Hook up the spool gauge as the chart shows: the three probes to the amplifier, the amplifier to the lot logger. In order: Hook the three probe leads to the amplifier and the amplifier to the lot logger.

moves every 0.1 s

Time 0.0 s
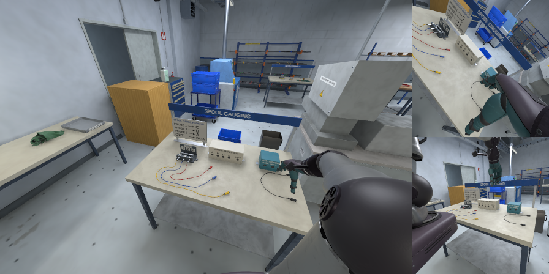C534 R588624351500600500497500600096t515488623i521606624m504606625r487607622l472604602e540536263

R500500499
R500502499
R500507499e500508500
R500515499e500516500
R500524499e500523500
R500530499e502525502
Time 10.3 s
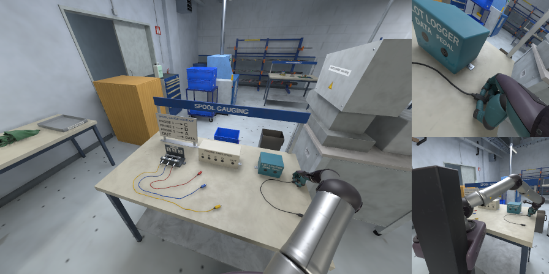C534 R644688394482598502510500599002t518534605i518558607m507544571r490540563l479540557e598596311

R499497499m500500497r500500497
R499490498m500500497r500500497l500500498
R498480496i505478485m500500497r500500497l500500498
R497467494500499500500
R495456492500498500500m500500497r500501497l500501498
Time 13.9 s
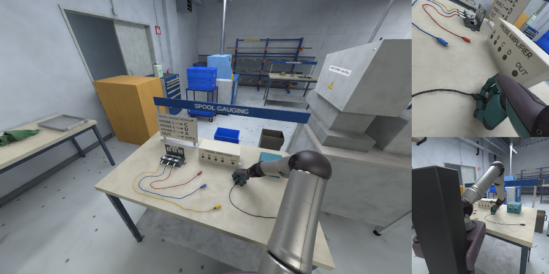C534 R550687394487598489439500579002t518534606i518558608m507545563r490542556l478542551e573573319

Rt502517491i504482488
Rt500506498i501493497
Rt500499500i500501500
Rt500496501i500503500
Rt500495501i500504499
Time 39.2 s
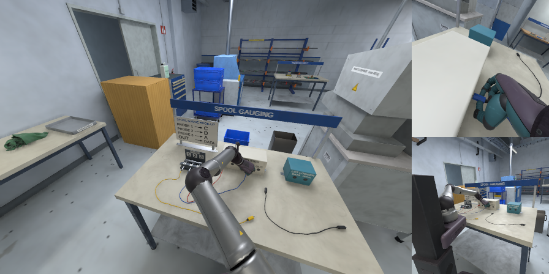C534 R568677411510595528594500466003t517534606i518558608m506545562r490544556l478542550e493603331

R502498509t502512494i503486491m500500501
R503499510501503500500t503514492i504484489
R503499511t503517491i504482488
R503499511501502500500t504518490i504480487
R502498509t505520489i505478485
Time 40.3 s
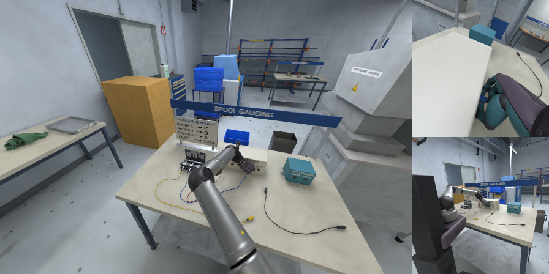C534 R569677414511595528593500464002t515535605i518558608m506545563r490544556l478542550e495604333

R500498496500495500500
hold
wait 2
R501499499t502517491i504482489
Rt500506497i501493497
R501499500t500499500i500501500
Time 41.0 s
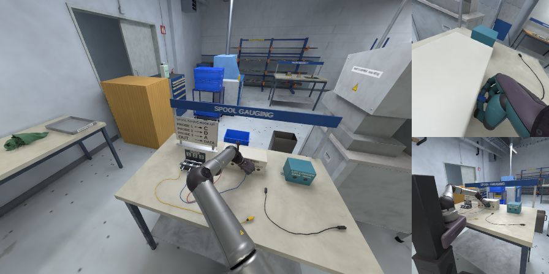C534 R569677413510595528595500468002t517534606i518559608m506545563r490544556l478542550e494603331

Rt500496501i500503500
R501498499t500495501i500504499
R501496498t500493500i499506499m500499505r500498504l501498502
R500491496t500497500m500498507r500499503l501498505
R499485492500501500500t500496500i499505500m500498508r500498507l501499504
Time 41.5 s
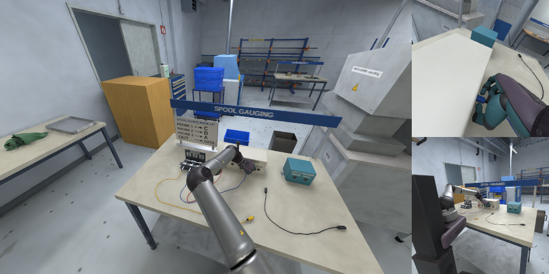C534 R569676413510595528595500468012t517527606i517566608m506544567r490542558l478540552e493602331

R496479481500502500500t500498500m500500506r500499504l501499506
R492476469500504500500m500501504
R488480455500510500500r500500502l500500504
R486487445500516500500r500500502l500500502
R485494439500520500500m500500501r500500502
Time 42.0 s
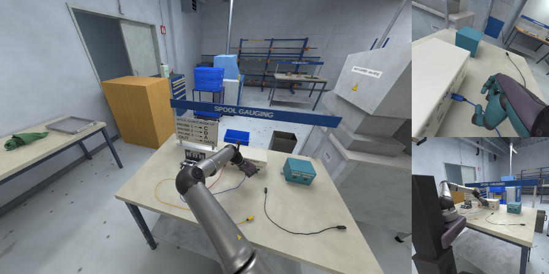C534 R564668398513595528591500458016t517525606i517568608m506544573r490541564l478539559e485594322

R486497437500522500500r500500502e472496473
R486499437500522500500e474499474
R486500437499522500500r500499501
R486501437499522500500r500499501
R486503437499522500500
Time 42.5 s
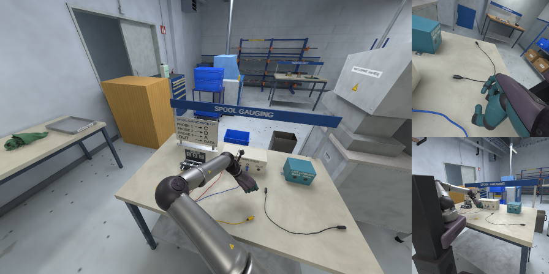C534 R558667370521595522572500431016t517525606i517568608m506544574r490540566l479539559e473591310

R486505438500522500500
R486509439500522500500
R487516442500521500500
R488521447499520500500
R491523458499515500500
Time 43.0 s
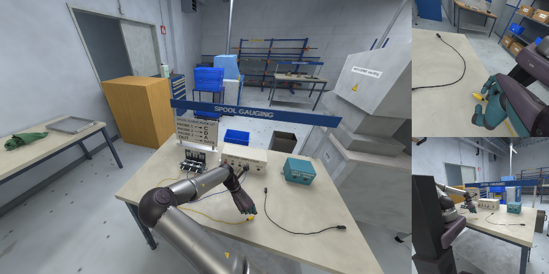C534 R552672344527595515546500411016t517525606i517568608m506544574r490540566l479539559e466591300

R494520470499510500500
R497513483
R500506492500502500500
R501501497
hold
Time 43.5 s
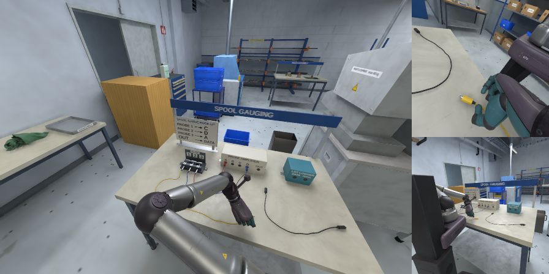C534 R550678336529595512538500407016t517525606i517568608m506544574r490540566l479539559e464593299

hold
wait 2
R509504503
R517510506
R519518506
R513523504t501505500i501495500e505518518
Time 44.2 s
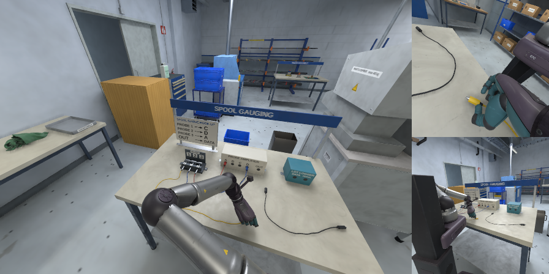C534 R554682337529595511537500407016t517525606i517568608m506544574r490540566l479539559e466595303

R507521501
R503516500i501495500
R501509499t500502500i500495500
Ri500495500
Rt500502500i501495500
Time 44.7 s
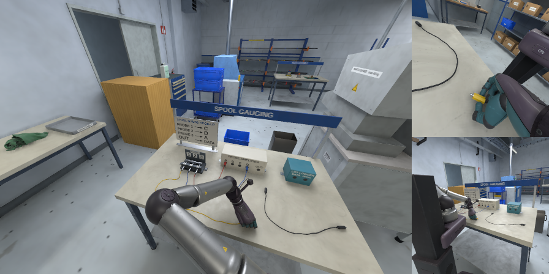C534 R555688338529595512538500407007t518531607i518561608m506544574r490540566l479539559e467600306

Rt500503500i501495500
Rt500500499i500499499
Rt500508496i501492495m500500498r500500498l500500499
Rt502517490i503484488m500500497r500500497l501500497
Rt503523486i505479485m500500497
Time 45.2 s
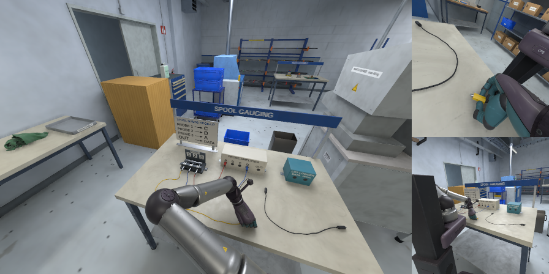C534 R555688338529595512538500407003t517533605i519558607m507544572r490540564l479539558e467600306

Rt503521488m500500497r500500497l501501497
Rt503521488i504479486m500500497r500500497l501501497
R501496499m500500497
R501489499t503521488m500500497r500500497l500500498
R501478502500498500500
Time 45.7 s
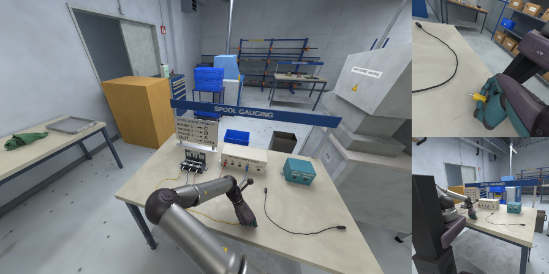C534 R555686338529595512538500407001t518535605i519558607m507544567r490540560l479540554e467600306

R501468507500495500500i505478485m500500497r500501497l500500498
R500465519500490500500
R499470535500485500500m500500497l500501498
R498477549500481500500m500501498r499501499
R497485556500479500500
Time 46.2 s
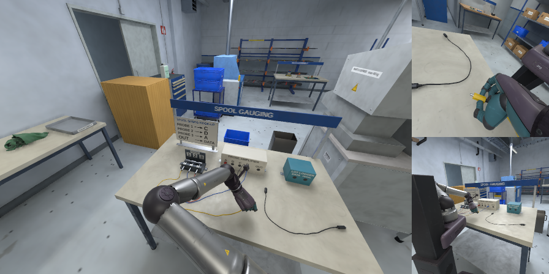C534 R555674349526595516553500415001t518535605i518558607m507544564r490541557l479541552e468593304

R497489559500478500500
R496492559500478500500m500501499r500501499l500501499
R497494560501478500500e509508516
R497496560501479500500e510509517
R498498560501479500500
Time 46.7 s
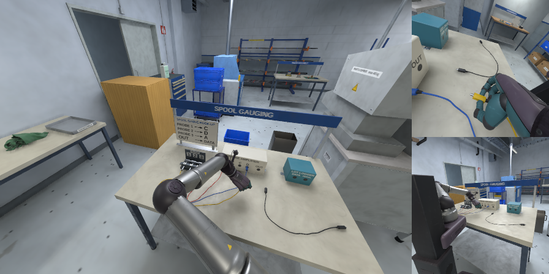C534 R553670380519595524580499440002t518535605i518558607m507546563r490542556l478542551e472595310

R498500560501478500500
R500504556501479500500
R502511549501482500500
R504516539501486500500
R505518527500491501500
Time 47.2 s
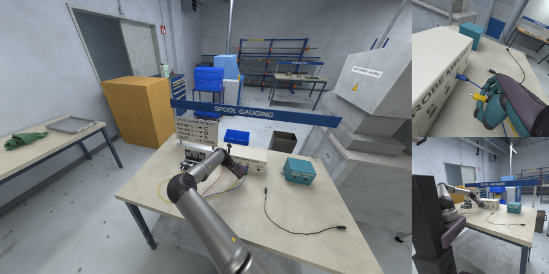C534 R553674402512595528593499464002t518535605i518558607m507546563r490542556l478542551e479599320

R505515516
hold
R502503501501500500500
hold
hold
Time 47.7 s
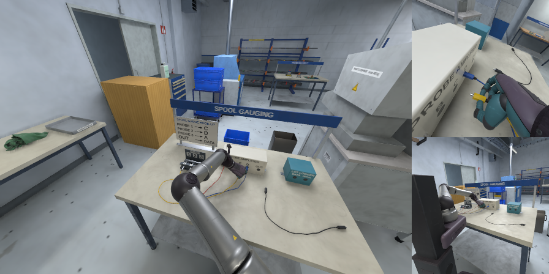C534 R553677405511595529594500466002t518535605i518558607m507546563r490542556l478542551e482601323

hold
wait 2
R504500508
R506500517500501500500
R508500522499502500500
R507500519
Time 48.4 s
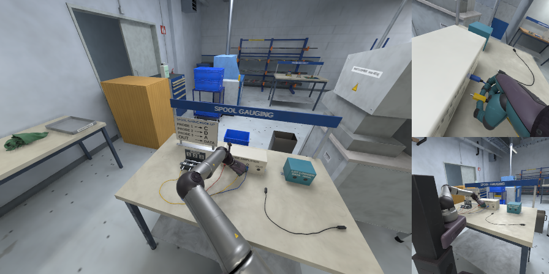C534 R555677410511595528594500465002t518535605i518558607m507546563r490542556l478542551e485603326

R506499514
R504499510
R503499508501501501500
R502499507501503501500
R503498508501504500500
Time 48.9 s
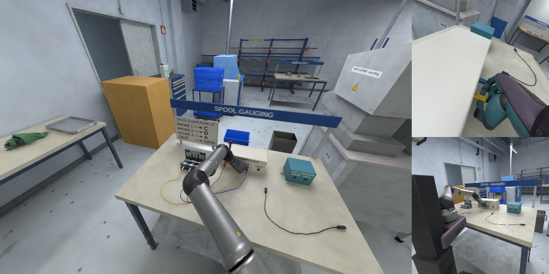C534 R556677416511595528593500462002t517535605i518558607m507546563r490542556l478542551e490606330

R503498509500504500500
R503498510500503500500
R503498511
R503499510501501500500
R502498508
